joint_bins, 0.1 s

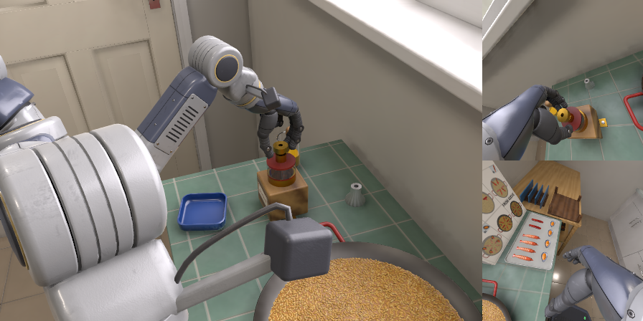R joints -54 83 65 108 -97 -87 44, 458 -257 279, 25 18 -95, -2 -98 -19, 96, tips 15 -12 123, 21 106 124, 4 106 125, -13 107 122, -28 104 102. L joints -10 38 31 98 -27 -92 4, 535 344 156, -1 0 -100, -81 -58 1, 35, tips 15 -22 124, 24 -72 125, 6 -72 126, -10 -41 64, -22 -40 58. Torso joints 571. Base. Camera 481 -351 633, -3 81 -58, 100 -3 -8

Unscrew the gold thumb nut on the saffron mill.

128 128 128 128 128 128 128 255 128 128 128 128 128 128 128 128 128 128 128 128 128 128 128 141 131 129 124 157 120 87 91 128 128 128 128 128 128 128 128 128 128 128 128 128 128 128 128 128 128 128
